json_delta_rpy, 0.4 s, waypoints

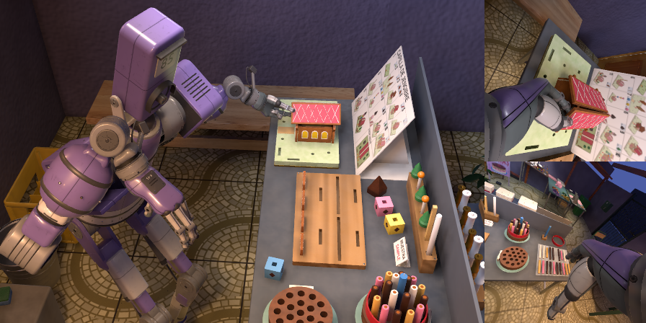R 417 -269 1284, 0 0 -100, 100 0 0, 96, tips 15 -12 123, 21 106 124, 4 106 125, -13 107 122. L 196 598 930, 97 20 -12, 21 -53 82, 2, tips 15 -36 125, 24 -53 125, 6 -53 125, -10 -43 55. Base. Camera 1019 -841 2171, -44 60 -66, 83 56 -3

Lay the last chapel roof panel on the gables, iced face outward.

{"right": {"position": {"x": -0.2, "y": 0.1, "z": 0.1}}, "left": {"position": {"x": 2.2, "y": -2.6, "z": -7.9}, "rotation": {"roll": 0.0, "pitch": -0.1, "yaw": 0.0}, "grip": 0.00, "thumb": {"thumb_x": 2.2, "thumb_y": -20.9, "thumb_z": -7.5}, "index": {"index_x": -2.9, "index_y": 10.1, "index_z": -4.2}, "middle": {"middle_x": -0.6, "middle_y": 9.4, "middle_z": -4.5}, "ring": {"ring_x": 0.0, "ring_y": 0.4, "ring_z": 0.2}}, "base": {"forward": 0.1, "left": 0.0, "turn_left": 0.0}}
